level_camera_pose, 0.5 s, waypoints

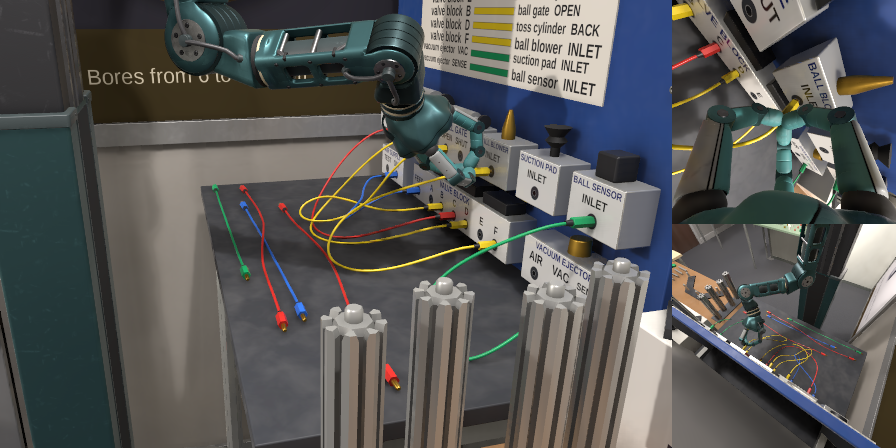R 200 223 859, 73 65 21, 56 -39 -73, 0, tips 0 -10 138, 5 3 134, -9 5 138. Base. Camera 375, 0 34 94, 100 -1 0
R550556465573565521556461427000t500500500i500500500m500500500 B500500500

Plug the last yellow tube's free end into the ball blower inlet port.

R554555466574564521556461427013t500520483i481489480m524486474
